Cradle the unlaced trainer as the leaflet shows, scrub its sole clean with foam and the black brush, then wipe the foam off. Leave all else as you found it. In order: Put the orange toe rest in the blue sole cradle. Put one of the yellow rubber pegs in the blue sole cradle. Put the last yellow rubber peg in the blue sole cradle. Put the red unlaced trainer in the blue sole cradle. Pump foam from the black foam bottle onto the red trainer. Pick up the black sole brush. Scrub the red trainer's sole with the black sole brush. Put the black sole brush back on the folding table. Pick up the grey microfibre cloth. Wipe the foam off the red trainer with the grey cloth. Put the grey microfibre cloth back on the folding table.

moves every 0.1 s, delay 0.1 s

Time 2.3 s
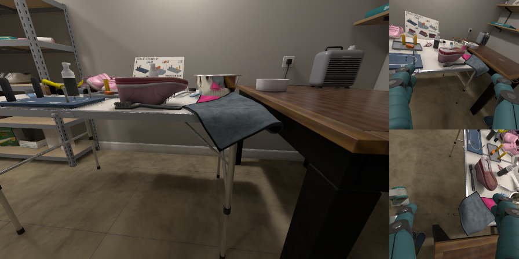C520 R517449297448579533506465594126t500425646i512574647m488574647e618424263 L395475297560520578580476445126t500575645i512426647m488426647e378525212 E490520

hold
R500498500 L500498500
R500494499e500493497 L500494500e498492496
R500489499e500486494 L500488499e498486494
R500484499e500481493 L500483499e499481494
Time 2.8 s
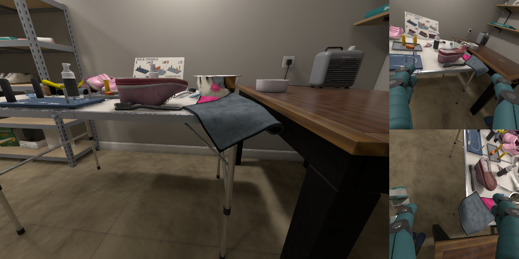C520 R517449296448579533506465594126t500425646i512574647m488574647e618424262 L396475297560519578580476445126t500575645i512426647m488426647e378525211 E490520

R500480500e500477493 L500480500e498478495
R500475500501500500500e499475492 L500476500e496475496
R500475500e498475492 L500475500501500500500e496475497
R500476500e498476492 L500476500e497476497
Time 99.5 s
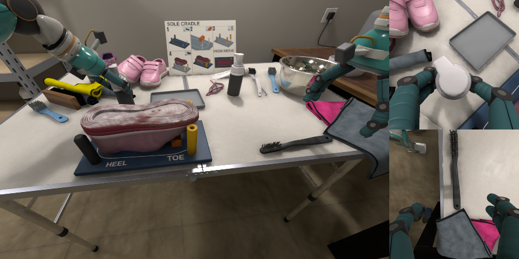C541 R575545313499600500479500598109t500437646i512563647m488563647e623451267 L445549354533581548583499444028t500523645i512480646m488476646e396508257 E494541

Rt500505500i500489500m500489500 Lt500506500i500493500m500494500
Rt500506500i500489500m500489500 Lt500516500i500483500m500484500
Rt500507500i500489498m500489498 Lt500516500i500484501m500487500
Rt500507500i500489493m500489493 Lt500510500m500492500
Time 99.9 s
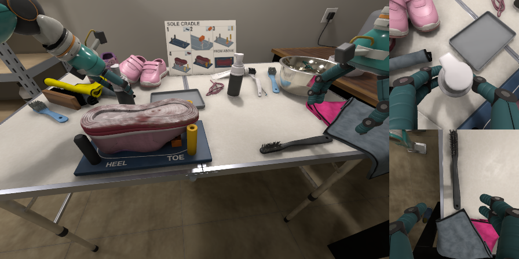C541 R575545313499600500479500598089t500444646i512550647m488550647e623451267 L445549354533581548583499444044t500531645i512471646m488468646e396508257 E494541

Rt500508500i500488487m500488487
Rt500508497i500488486m500488486
Rt500509494i500489491m500489491
Rt500509490i500491496m500491496
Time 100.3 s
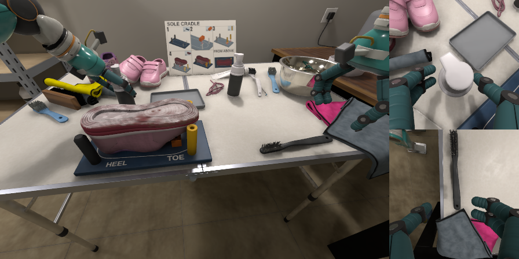C541 R575545313499600500479500598063t500454645i512534635m488533635e623451267 L445549354533581548583499444063t500541645i512461647m488461646e396508257 E494541

Rt500513487i500498499m500497499
Rt500511490i500497500m500497500
Rt500508494i500498500m500498500
Rt500505498
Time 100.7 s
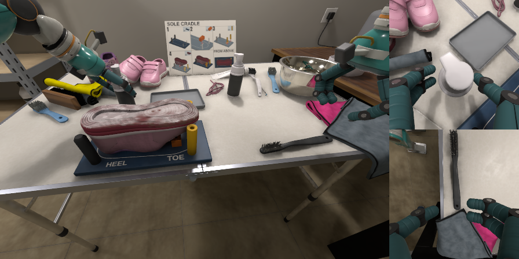C541 R575545313499600500479500598041t500469631i512527631m488526631e623451267 L445549354533581548583499444063t500541645i512461647m488461646e396508257 E494541

Rt500495504i500498499m500498499
Rt500497503i500499500m500499500
Rt500503499
Rm500501500
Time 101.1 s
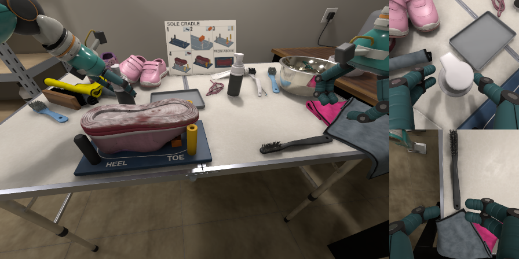C541 R575545313499600500479500598039t500469632i512524630m488524630e623451267 L445549354533581548583499444063t500541645i512461647m488461646e396508257 E494541

hold
hold
hold
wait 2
L499498497
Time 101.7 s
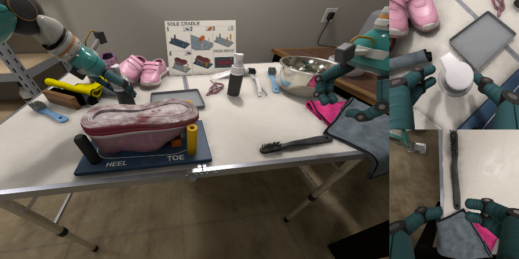C541 R575545313499600500479500598034t500474630i512524631m488525631e623451267 L445549354533581548583499444063t500541645i512461647m488461646e396508257 E494541

L495495492
L490489486
L487480481
L486470480
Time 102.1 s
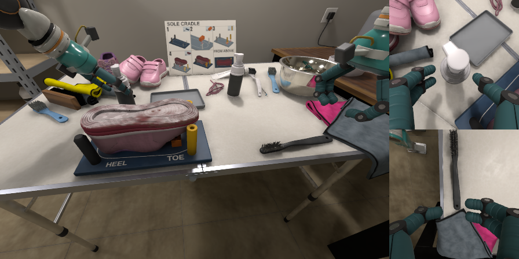C541 R575545313499600500479500598034t500474630i512524631m488525631e623451267 L442545349533581548583499444063t500541645i512461647m488461646e392507254 E494541

L489459483500500500500
L494452489500500499500
L502451494499501496500e493484506
L508459498497502491500
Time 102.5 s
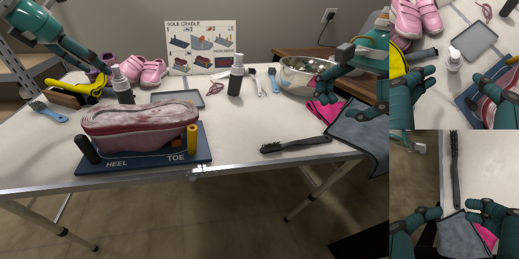C541 R575544313499600500479500598034t500474630i512524631m488525631e623451267 L438527342534581548583498444063t500541645i512461647m488461646e383500251 E494541

L509471501494503483500
L509480502493504476500
L511485503492504473500
L513487504492504473500
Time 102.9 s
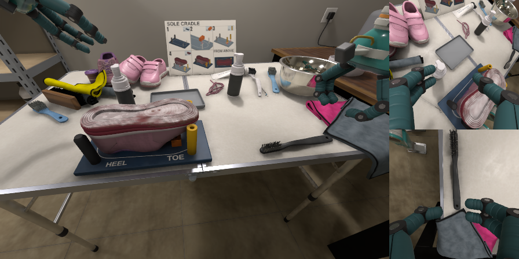C541 R575544313499600500479500598034t500474630i512524631m488525631e623451267 L442514342558572539576470442063t500541645i512461647m488461646e384498253 E494541

L515487504493505474500
L517488504493505474500
L517488504492504474500
L517489504492504474500
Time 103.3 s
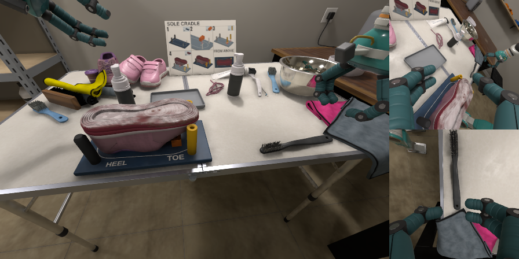C541 R575544313499600500479500598034t500474630i512524631m488525631e623451267 L450508344585547526552437443063t500541645i512461647m488461646e391502257 E494541

L517489504492504474500
L516490503493504476500
L512491502495503481500
L508494501496502488500
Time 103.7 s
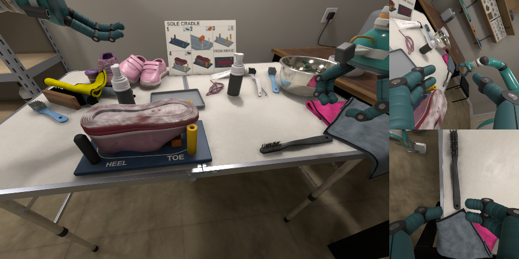C541 R575544313499600500479500598034t500474630i512524631m488525631e623451267 L457502345598515516521416449063t500541645i512461647m488461646e400507261 E494541

L504498501498501494500
hold
hold
L500500500
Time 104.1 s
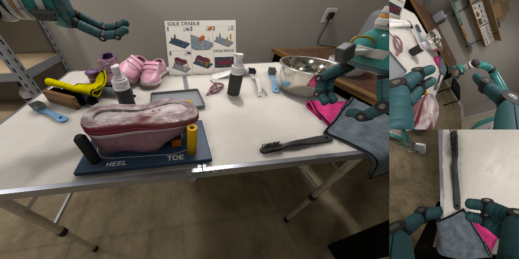C541 R575544313499600500479500598034t500474630i512524631m488525631e623451267 L459501345599507514513414451063t500541645i512461647m488461646e404508262 E494541

Rt500499501i500501501m500501501
Rt500492508i500510509m500509509
Rt500476516i500527516m500526516
Rt500460515i500540514m500539514
Rt500462507i500533507m500533507
Rm500519501
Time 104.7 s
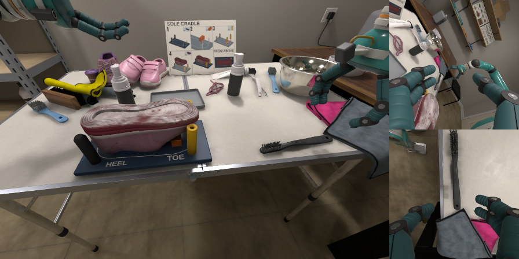C541 R575544313499600500479500598085t500450646i512551647m488551646e623451267 L459501345599507514514414451063t500541645i512461647m488461646e404508262 E494541

Rt500489498i500510499m500511499
Rt500496499i500506499
hold
R497497499500501501500t500505500i500496500m500496500 L499501500501499502500t500506500i500494500m500494500
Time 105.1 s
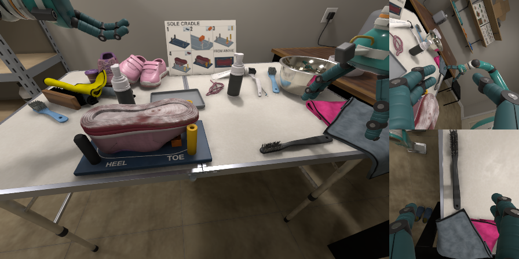C541 R575544313499600500479500598126t500425646i512573647m488573647e623451267 L459501345599507514514414451063t500541645i512461647m488461646e404508262 E494541

R488491498498502503500i500495500m500495500 L496503499503498505500
R478483497497504506500m500496500 L492506497506496509500e493504491
R467474495496506509500t500504499i500497499m500496499 L487510496509494513500
R459468494494508510500i500496500m500496500 L485512495511493516500
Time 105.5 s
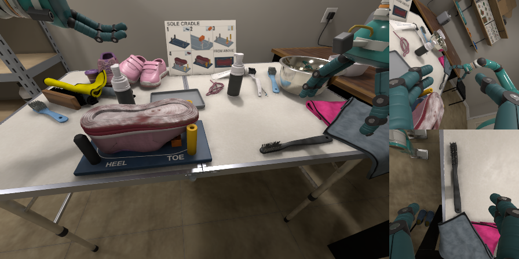C541 R570541312495600497482502598122t500430646i512569647m488569647e622450268 L457503345597514518522418448073t500546645i512455647m488455646e402509260 E494541

R457468493494508511500t500503500i500496500m500496500 L485512495511493517500
R457468493494508512500t500503500i500496500m500495500 L485512496511493517500
R457467494494508512500t500503500i500496500 L485512495511492517500
R457467494494508511500t500503500i500496500m500496500e492492508 L485513495511492517500
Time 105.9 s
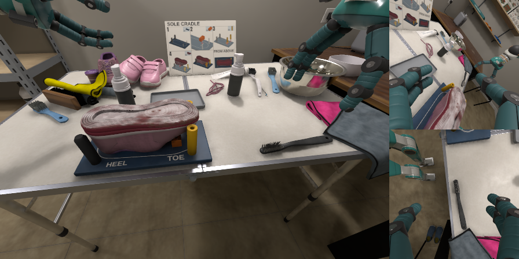C541 R551526309477597491494508599113t500434645i512564647m488564647e620448270 L450509343588533533547436439075t500546645i512455647m488455646e394511252 E494541

R457467493494508511500t500503500i500496500m500496500e492493508 L485513495511493516500
R458468493494508512500t500503500i500496500m500496500e491494508 L485513495511493516500
R458468493494508512500t500503500i500496500m500496500 L485513495511492517500
R458467493494508511500t500503500i500496500m500496500 L485513496511492517500
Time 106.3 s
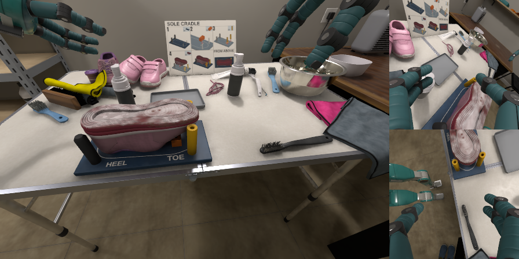C541 R532511307460591486504517599104t500438646i512559647m488558647e616445274 L443515341573546550567462437075t500546645i512455647m488455646e387512242 E494541

R457468493494508511500t500503500i500496500m500495500 L485515496511493517500
R461471494494507511500t500504500i500496500m500495500 L487513496510493516500
R469477495496506509500t500504500i500496500m500495500 L490509496508494512500
R480485497498504506500t500504500i500496500m500495500 L493506497505497508500
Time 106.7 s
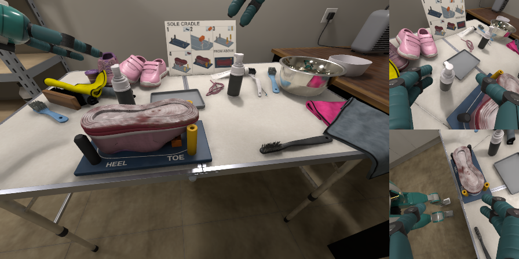C541 R513497304444581484512527596095t500442646i512554647m488553647e612444278 L436521340554553566580491441075t500546645i512455647m488455646e382513234 E494541

R491493498499502503500t500503500i500496500m500495500 L497503499503499504500
Rt500503500i500496500m500495500
Rt500504500i500496500m500495500
Rt500504500i500496500m500495500
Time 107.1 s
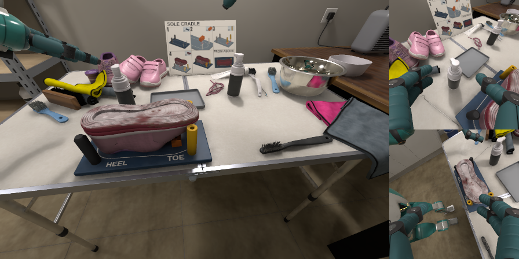C541 R507493303439578485514529595085t500446646i512550647m488547647e610443279 L434522339548553570582501443075t500546645i512455647m488455646e382513231 E494541

Rt500504500i500495500m500495500
Rt500504500i500495500m500495500
Rt500504500i500495500m500495500
Rt500504500i500495500m500495500
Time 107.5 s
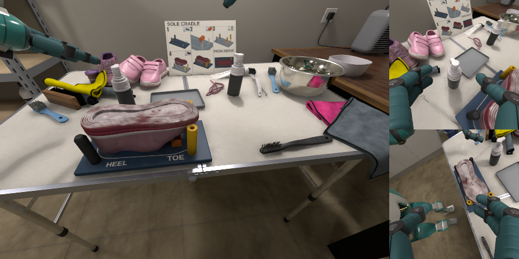C541 R507493303439578485514529595075t500451646i512544647m488541647e610443279 L434522339548553570582500443075t500546645i512455647m488455646e382513231 E494541

Rt500504500i500495500m500495500
Rt500504500i500495500m500495500
Rt500505500i500495500m500495500 L501508501e505506500
Rt500505500i500495500m500495500 L503518503
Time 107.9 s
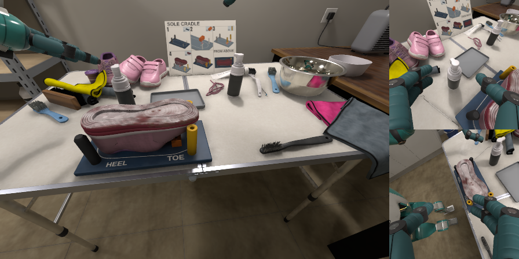C541 R507493303439578485514529595065t500456646i512539647m488536647e610443279 L434522339548553570582500443075t500546645i512455647m488455646e382513231 E494541

Rt500505500i500495500m500495500 L505531506499499500500
Rt500505500i500495500m500495500 L507542508
Rt500505500i500495500m500495500 L510543511
Rt500505500i500495500m500495500 L512536515
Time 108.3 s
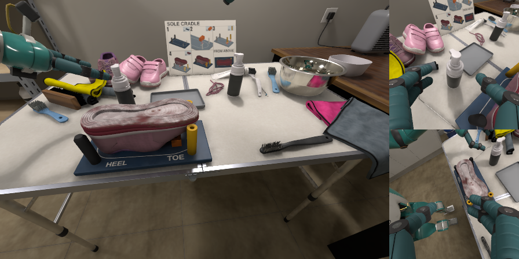C541 R507493303439578485514529595053t500462646i512533647m488530647e610443279 L437535342548553570583500444075t500546645i512455647m488455646e387518231 E494541

Rt500505500i500494500m500495500 L513525518
Rt500505500i500494500m500495500 L513517518
Rt500505500i500494500m500495500 L511511516
Rt500505500i500494500m500495500 L508508512
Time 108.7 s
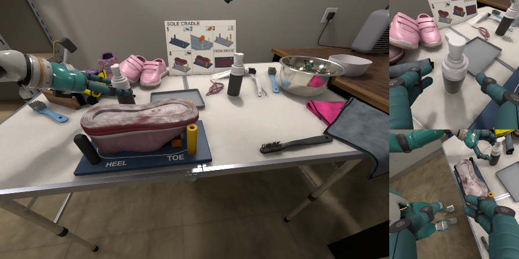C541 R507493303439578485514529595041t500468646i512527647m488524647e610443279 L442547349548553570583500444075t500546645i512455647m488455646e394522236 E494541

Rt500505500i500494500m500495500 L504504507
Rt500505500i500494500m500495500
Rt500505500i500494500m500495500
Rt500505500i500494500m500495500
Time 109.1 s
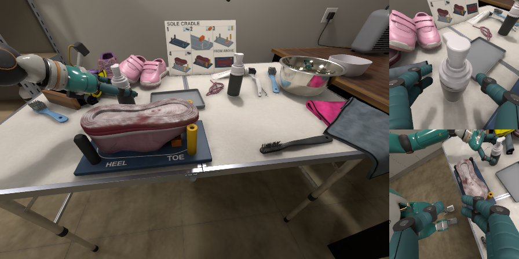C541 R507493303439578485514529595028t500474646i512520647m488518647e610443279 L444549353547553570583500444075t500546645i512455647m488455646e397522240 E494541

Rt500505500i500494500m500495500
Rt500505500i500494500m500495500
Rt500505500m500496500
Rt500505500
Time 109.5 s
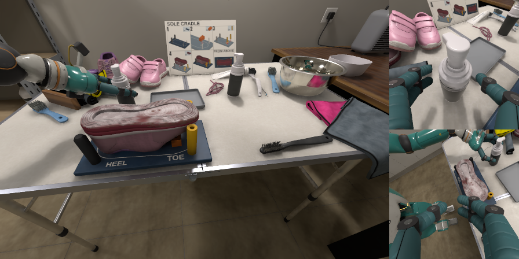C541 R507493303439578485514529595016t500480646i512513647m488513647e610443279 L444549353547553570583500444075t500546645i512455647m488455646e397522240 E494541

Rt500505500
Rt500505500
Rt500502499i500498499m500498499 Lt500494500i500505500m500505500
Rt500504498i500496498m500496498
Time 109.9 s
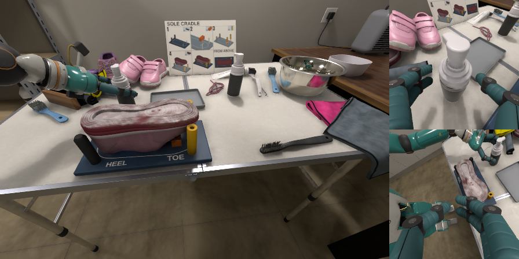C541 R507493303439578485514529595007t500486646i512510647m488510647e610443279 L444549353547553570583500444075t500546645i512455647m488455646e397522240 E494541

Rt500502500i500500499m500501500 Lt500495500i500505500m500505500
Ri500501501m500501501 Lt500495500i500505500m500505500
Ri500502501m500502501 Lt500495500i500505500m500505500
Lt500495500i500505500m500505500
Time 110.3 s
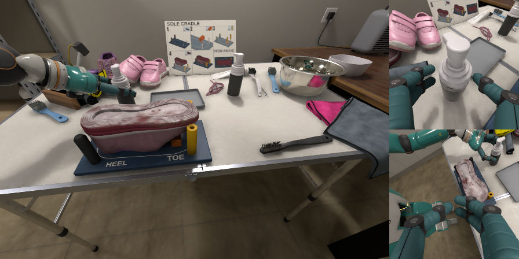C541 R507493303439578485514529595003t500489645i512509646m488509646e610443279 L444549353547553570583500444063t500540645i512460647m488460646e397522240 E494541

Lt500495500i500505500m500505500
Lt500495500i500505500m500505500
Lt500496500i500505500m500505500
Lt500496500i500505500m500505500
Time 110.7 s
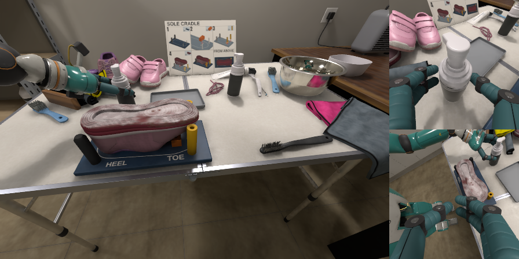C541 R507493303439578485514529595004t500489645i512510647m488510647e610443279 L444549353547553570583500444051t500534645i512466647m488466646e396522240 E494541

Lt500496500i500505500m500505500
Lt500496500i500505500m500505500
Lt500501500i500505500m500501500
Lt500499500i500501500
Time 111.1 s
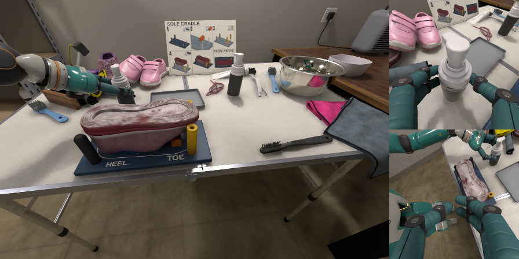C541 R507493303439578485514529595004t500489645i512510647m488510647e610443279 L444549353547553570583500444042t500530645i512472647m488471647e396522240 E494541

Lt500491498i500506498m500507498
Lt500481495i500512497m500513497
Lt500475492i500518495m500519495
Lt500477492i500517495
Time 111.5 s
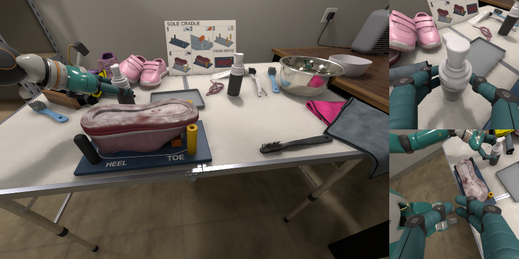C541 R507493303439578485514529595004t500489645i512510647m488510647e610443279 L444549353547553570583500444039t500529645i512474646m488472646e396522240 E494541

Lt500477492i500518495m500520495
hold
L500497500
L500491500m500517495e501500501
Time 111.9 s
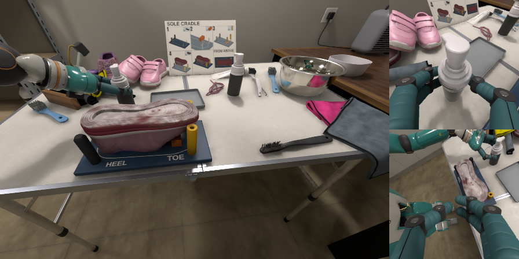C541 R507493303439578485514529595004t500489645i512510647m488510647e610443279 L444549353547553570583500444032t500525645i512477646m488475646e397522240 E494541

L500481501
L500472500
L499463500
L500456500
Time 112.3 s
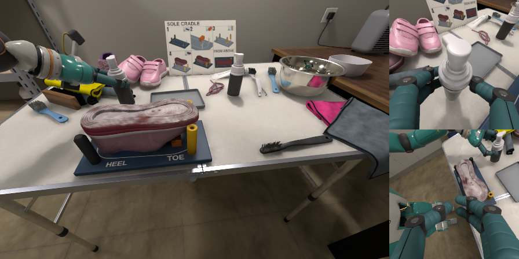C541 R507493303439578485514529595004t500489645i512510647m488510647e610443279 L444542353547553570583500444029t500524644i512479646m488477646e395521240 E494541

L501452499e492486510
L503451494e492487509
L508461484498503500500e491488505
R500500500 L514476470494508500500e489490499
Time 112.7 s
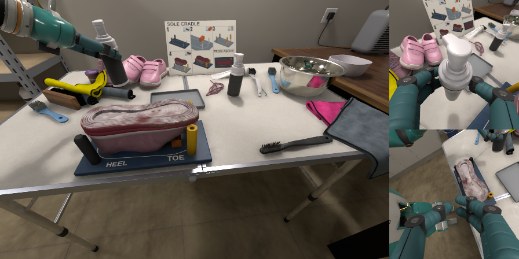C541 R507493303439578485514529595004t500489645i512510647m488510647e610443279 L445521351547553570583500444028t500523644i512479646m488478646e391515244 E494541

L519488461492510500500
L521497457492510501500
R496500500 L522500456493511501500
R489500499 L521500456493511501500
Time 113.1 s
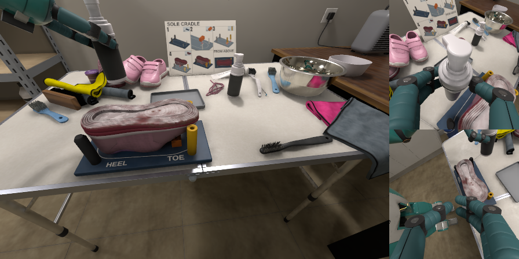C541 R507493303439578485514529595004t500489645i512510647m488510647e610444279 L453515335555560558575495435028t500523644i512479646m488478646e387512242 E494541

R480500498499500500500e483496512 L521500457493510501500
R470499497499499499500 L521500457492510500500
R465499496 L521500457492510500500e499502496
R463500495500500499500 L521501457493510501500
